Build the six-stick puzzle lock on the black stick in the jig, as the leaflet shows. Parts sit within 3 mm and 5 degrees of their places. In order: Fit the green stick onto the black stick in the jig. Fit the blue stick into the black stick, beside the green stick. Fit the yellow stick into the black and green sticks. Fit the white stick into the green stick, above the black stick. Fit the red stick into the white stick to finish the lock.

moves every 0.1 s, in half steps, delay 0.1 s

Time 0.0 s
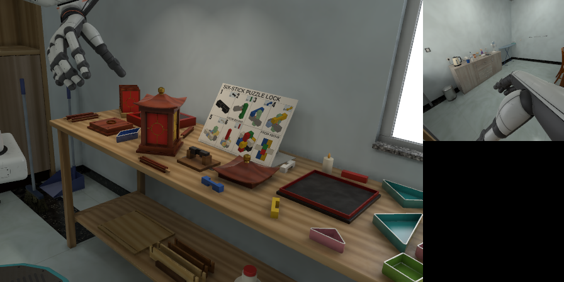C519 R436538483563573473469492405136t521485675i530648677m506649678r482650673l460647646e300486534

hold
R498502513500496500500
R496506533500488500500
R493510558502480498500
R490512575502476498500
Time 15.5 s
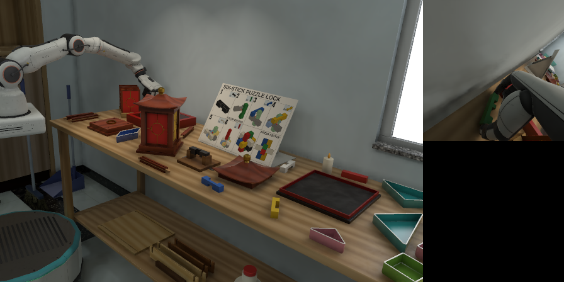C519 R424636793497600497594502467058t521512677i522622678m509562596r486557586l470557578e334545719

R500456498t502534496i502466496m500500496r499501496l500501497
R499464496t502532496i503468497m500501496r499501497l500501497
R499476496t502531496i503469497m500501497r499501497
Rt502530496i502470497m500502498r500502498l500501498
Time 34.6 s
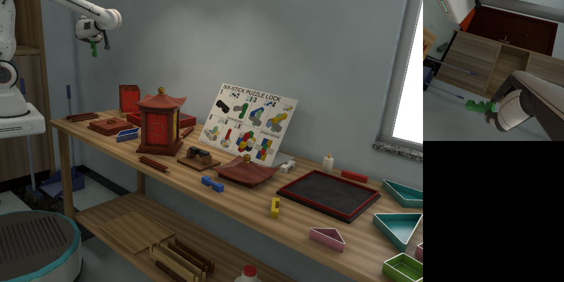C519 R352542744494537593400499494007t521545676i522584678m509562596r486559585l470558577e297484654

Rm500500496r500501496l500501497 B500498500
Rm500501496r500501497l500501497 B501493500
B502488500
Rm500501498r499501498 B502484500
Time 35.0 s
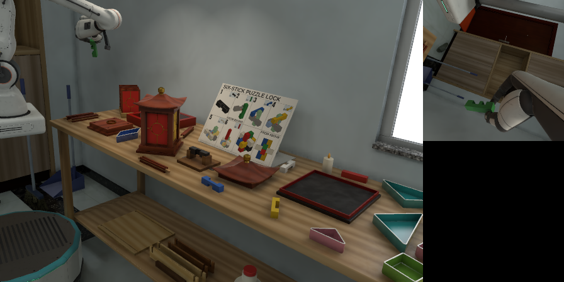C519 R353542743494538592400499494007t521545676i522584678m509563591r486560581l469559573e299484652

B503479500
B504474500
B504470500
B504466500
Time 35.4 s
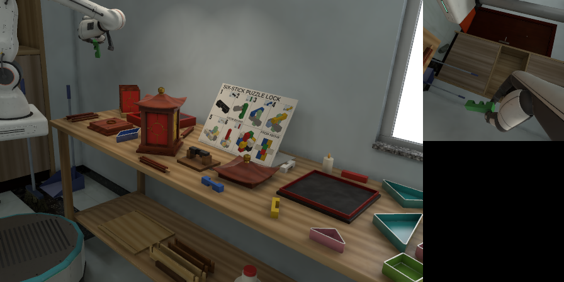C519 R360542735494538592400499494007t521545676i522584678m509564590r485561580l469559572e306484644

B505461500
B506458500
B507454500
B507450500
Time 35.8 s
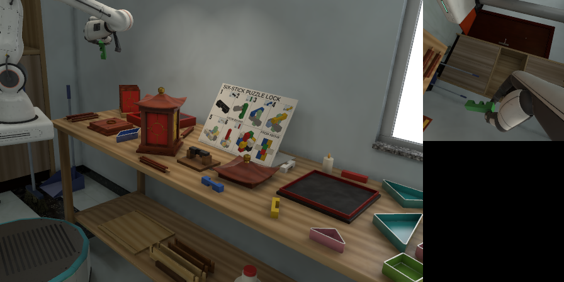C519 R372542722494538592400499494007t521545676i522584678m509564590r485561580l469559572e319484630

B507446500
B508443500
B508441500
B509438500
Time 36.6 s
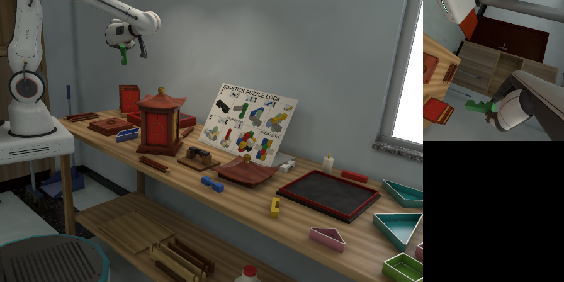C519 R408542683494538593400499494007t521545676i522584678m509564590r485560580l469559572e355484590

B510428500
B510427500
B510426500
B510426500
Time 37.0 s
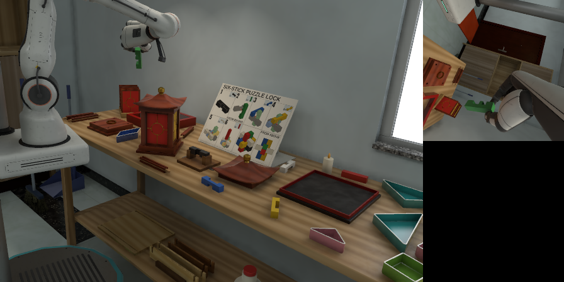C519 R430542659494538593400499494007t521545676i522584678m509564590r485561580l469559572e377484566

B510427500
B510427499
B510426499
B510428500
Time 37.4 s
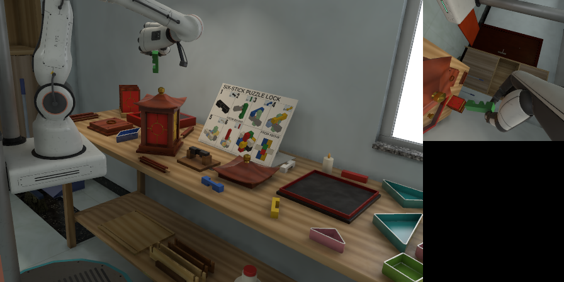C519 R452542635494538593400499494007t521545676i522584678m509564590r485560580l469559572e400484542

B510430500
B510431500
B510432500
B509435500
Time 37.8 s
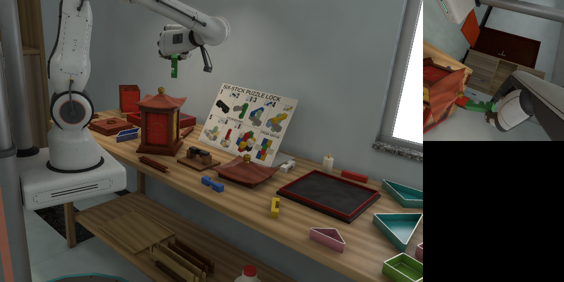C519 R473542612494537593400499494007t521545676i522584678m509564590r485560580l469559572e420484519

B509437500
B508439500
B508442500
B508445500
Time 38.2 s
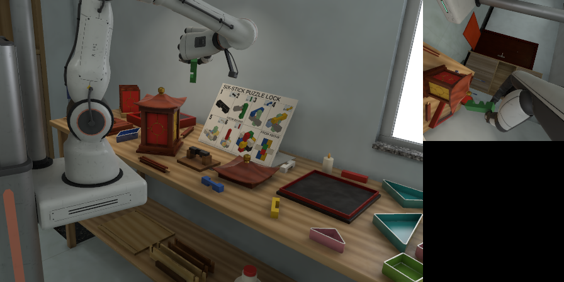C519 R492542591494537593400499494007t521545676i522584678m509564590r485560580l469559572e439484499

B507449500
B506453500
B506456500
B506459499
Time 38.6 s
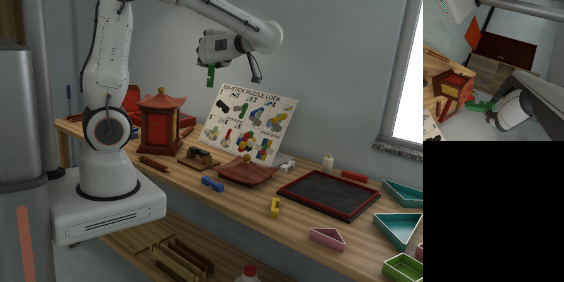C519 R507542575494537593400499494007t521545676i522584678m509564590r485560580l469559572e453484483

B505463499
B504467500
B504473500
B503478500
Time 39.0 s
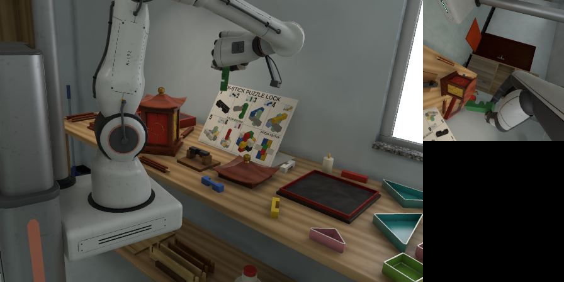C519 R518542563494537593400499494007t521545676i522584678m509564590r485560580l469559572e463484472

B502482500
B502486500
B502491500
B501495500
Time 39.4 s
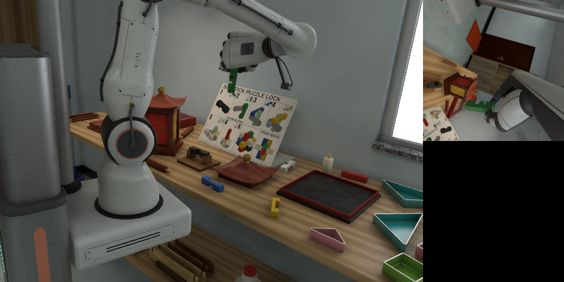C519 R523542558494537593400499494007t521545676i522584678m509564590r485560580l469559572e468484468

hold
hold
hold
hold
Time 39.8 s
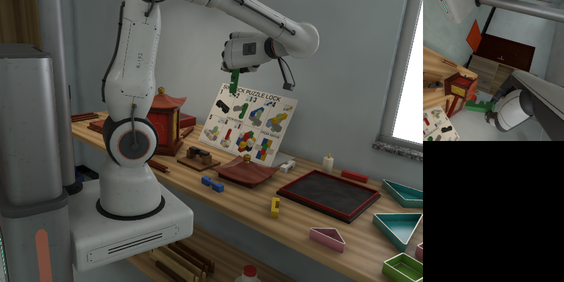C519 R523542557494537593400499494007t521545676i522584678m509564590r485560580l469559572e468484467

R503510514496494499500
R508524531492486500500
R509540549489478498500
R509552559487474496500
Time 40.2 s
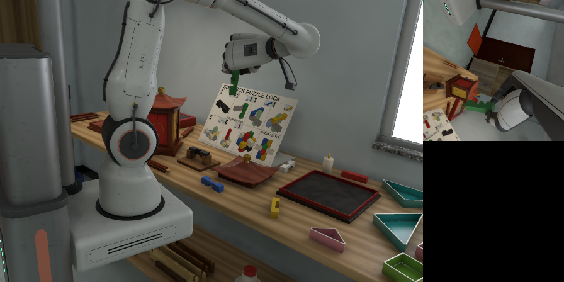C519 R524546562488541590401499487007t521545676i522584678m509564590r485561580l469559572e477486472

R505562568485474495500
R501570571485474495500
R495574570487474494500
R489576569487474494500
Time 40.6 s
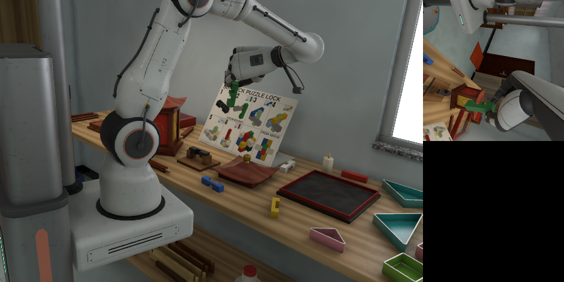C519 R524561577471552580406499466007t521545676i522584678m509564590r485561580l469559572e492495488

R484576564486476492500
R480578563488476492500
R475578560490478492500
R472578556490478492500
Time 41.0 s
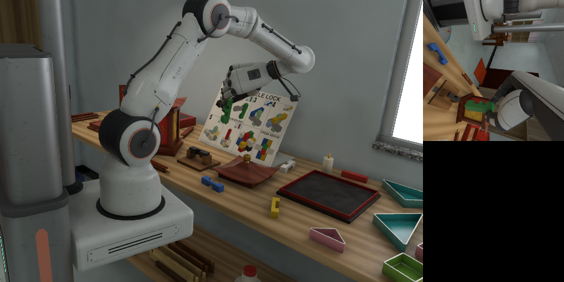C519 R520579591458561567415499448007t521545676i522584678m509564590r485561580l469559572e501507504

R469578551490478492500
R465582550490480492500
R462582546492480489500
R459580542492480489500
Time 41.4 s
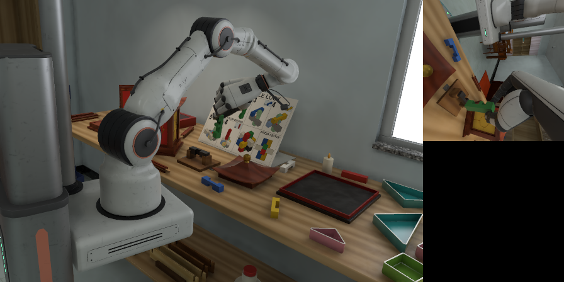C519 R513598602451569553425498434007t521545676i522584678m509564590r485561580l469559572e502521519

R464570535492484491500
R470556526495488493500
R478538514499492496500
R483524509499494496500
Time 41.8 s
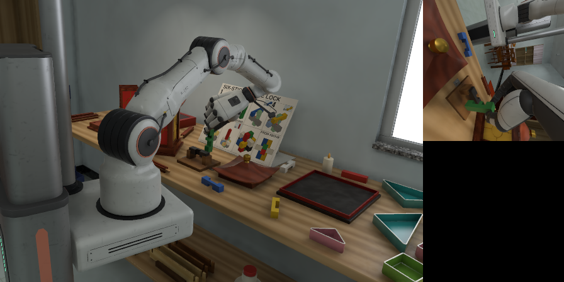C519 R505613609449575543434498425007t521545676i522584678m509564590r485561580l469559572e501532529

R493510503
hold
hold
hold
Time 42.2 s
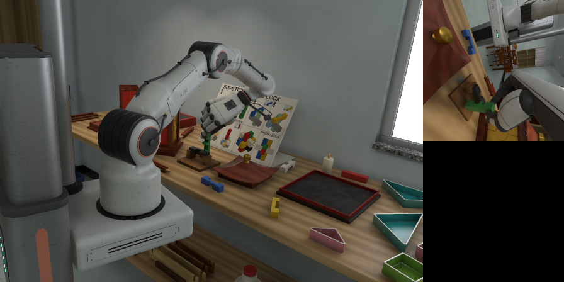C519 R504616610450576541435498424007t521545676i522584678m509564590r485561580l469559572e500533530

hold
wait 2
R499496496
hold
hold
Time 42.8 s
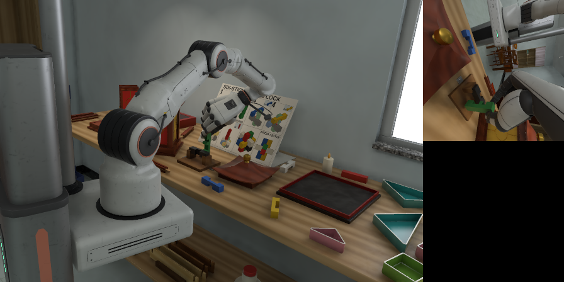C519 R504615610450576542435499424007t521545676i522584678m509564590r485561580l469559572e500533529

hold
R492508491
R487518484
R487514484500502500500
R489506488
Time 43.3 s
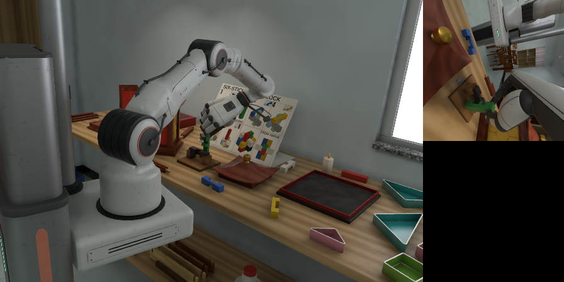C519 R502618609450576542435499424007t521545676i522584678m509564590r485561580l469559572e499531529

R489500488
R489500486
R489498486
R491496487
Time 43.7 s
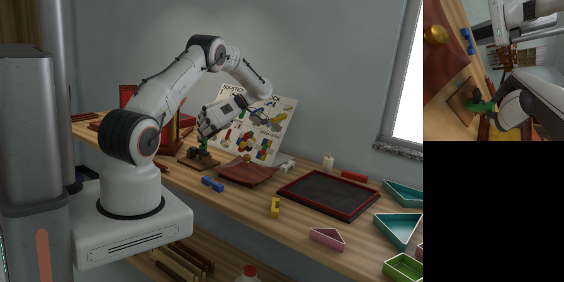C519 R500619606450576542434499425007t520545676i522584678m509564590r485561580l469559572e498527527

R494496491t505523493
R497496493
R497498494
hold
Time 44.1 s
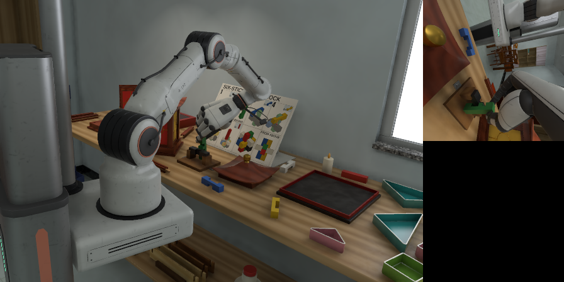C519 R499619605450576542434499425007t520545676i522584678m509564590r485561580l469559572e498526527

hold
hold
R500498498498498502500
R500498498496500503500
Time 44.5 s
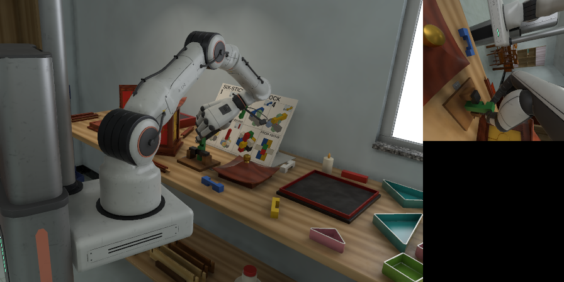C519 R499619605450576542434498425007t521545676i522584678m509564590r485561580l469559572e498527527

hold
hold
Rt503517495i503484495
Rt501506499i501495499
Rt500499500i500501500l500500501
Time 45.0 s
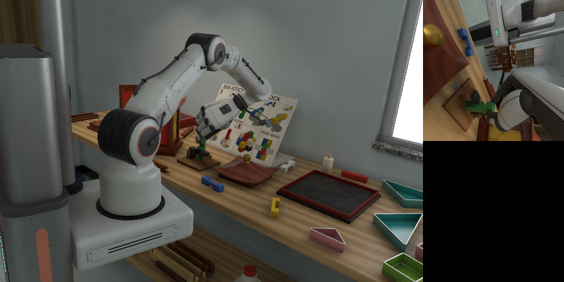C519 R499619605449576541434496425008t521545676i522584678m509564590r485561580l469559572e498528527

Rt500499500l500500501
Rt500498500i499501500l501500500
R500494498t500498500i499502500l501500500
R500474498t500495500i499507500m500499502r500499502l501499501
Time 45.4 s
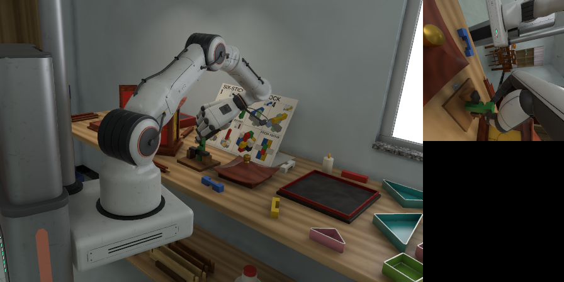C519 R499619605449576541434496425012t521542677i522587679m509564590r485561580l469559573e498528527

R501456494t500490500i499513500m500501505r501496505l500499502
R505458473500500502500m500499506r501498508l501496505
R513474449502502502500t500495500m500496507r500499505l501498508
R524498422503504504500m499498508r500500503l501500505
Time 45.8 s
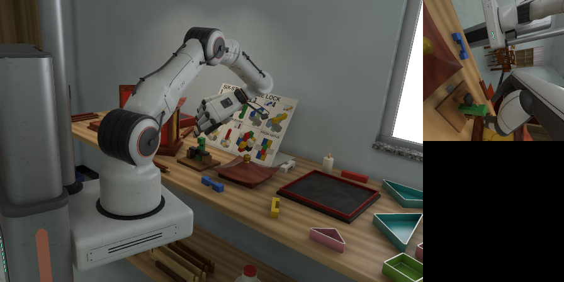C519 R500611600449575542434497425026t521533677i521599679m510562596r486558587l469556578e498521523

R530516401503506506500m499501506r500500503l501500504
R531526394503506506500m499502505l501499503
R530526392503506506500m500500503r500500503l501499503
R530526390503504504500m500500503r500500503l500500502
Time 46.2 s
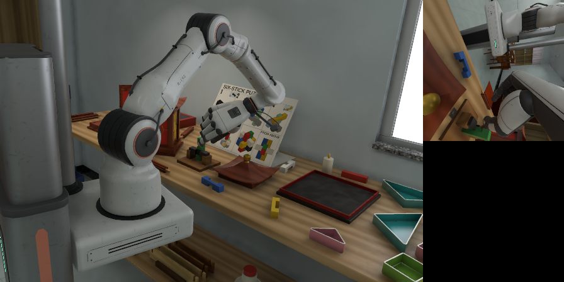C519 R507616578449572548430497429027t521532677i521600679m509562603r486557590l470555583e501512511

R530526392503504504500r500500503
R531528394503504504500r500500503
R531528394503506504500
R527524407501504504500
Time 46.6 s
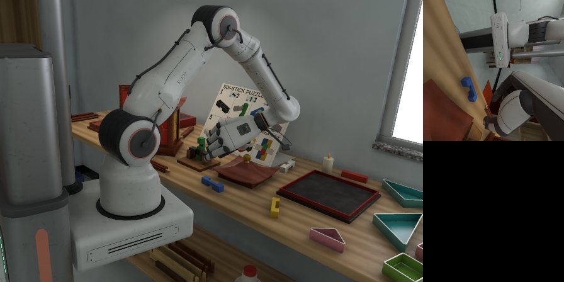C519 R513622556449568553426498432027t521532677i521600679m509562605r486557594l469556584e505508500

R520518425500502502500
R514514446500502502500
R509510462
R504506479
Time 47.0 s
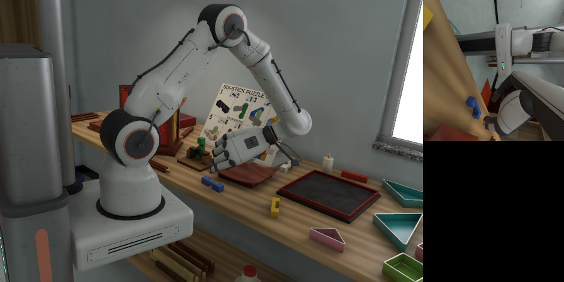C519 R517625543449566555425498434027t521532677i521600679m509562605r486557594l469556584e509508495

hold
hold
R500498500
R500500498
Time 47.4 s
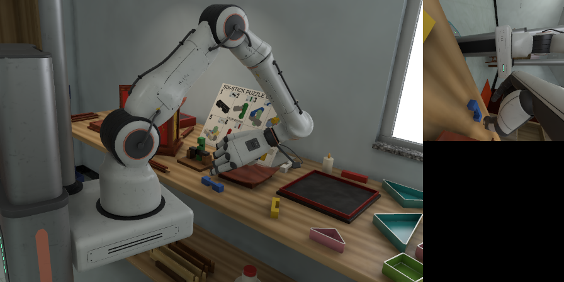C519 R517625543449567554425497434027t521532677i521600679m509562605r486557594l469556584e509508495

R500512498
R500524500
R500538500
R498546500
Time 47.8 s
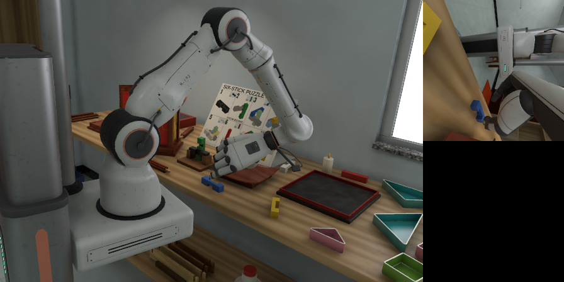C519 R517631543449567554425497433027t521532677i521600679m509562605r486557594l469556584e511511496

R498546498
R500538498
R500528498
R500518498
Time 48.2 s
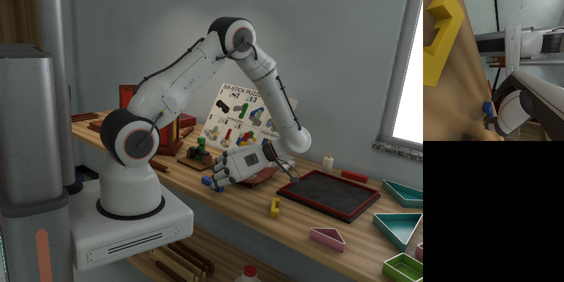C519 R517640543449566554425497433027t521532677i521600679m509562605r486557594l469556584e515516499

hold
R500502498
hold
hold
Rt501500500
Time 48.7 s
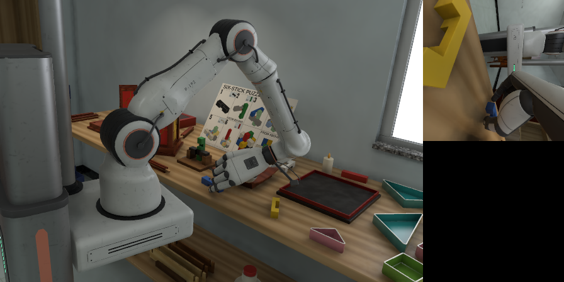C519 R517641543449567554425497434027t521533677i521600679m509562605r486557594l469556584e516517499

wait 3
Rt502500500
hold
hold
Rt501505500i500492499
hold
Ri500493500
Rt500504500i500495500
Rt500504500i500495500
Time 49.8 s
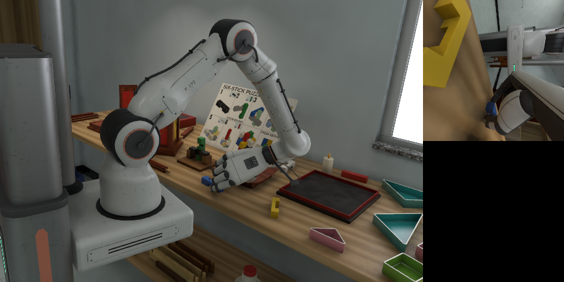C519 R517641543449567554425497434019t521537677i521593678m509562605r486557594l469556584e515516499

Rt501504500i501494500
Rt501505500i501494500
Rt501505500i501494500
Rt500505500i500494500
